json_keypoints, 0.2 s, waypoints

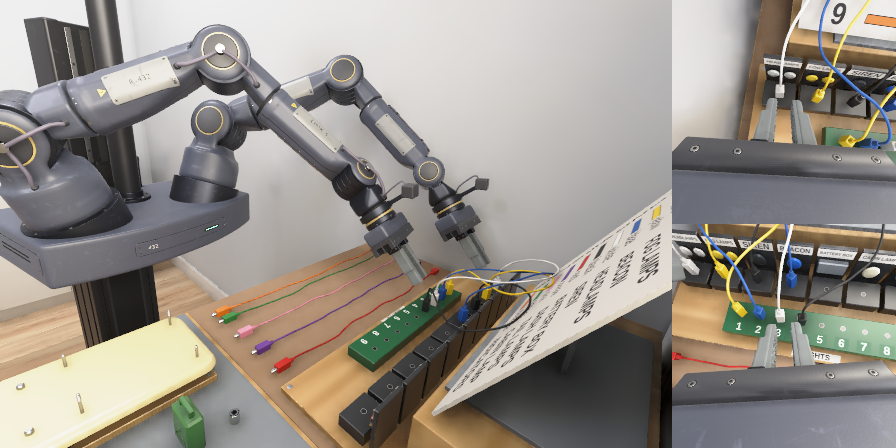R 628 163 82, 68 0 -73, 0 -100 0, 16. L 725 312 82, 67 -13 -73, -20 -98 0, 16. Base. Camera 760 -419 382, -45 83 -34, 86 50 7
{"right": {"points": [546.6, 162.3, 169.4, 628.4, 180.5, 81.6, 628.5, 144.7, 81.6]}, "left": {"points": [645.1, 328.4, 170.1, 721.7, 294.8, 82.1, 728.8, 329.8, 82.2]}, "base": [0.0, 0.0, 0.000]}

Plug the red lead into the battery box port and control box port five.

{"right": {"points": [550.1, 135.2, 197.6, 618.9, 159.6, 100.7, 622.3, 124.0, 100.7]}, "left": {"points": [646.8, 323.0, 198.0, 708.9, 283.9, 101.4, 720.1, 317.9, 101.5]}, "base": [-0.1, 0.0, 0.000]}
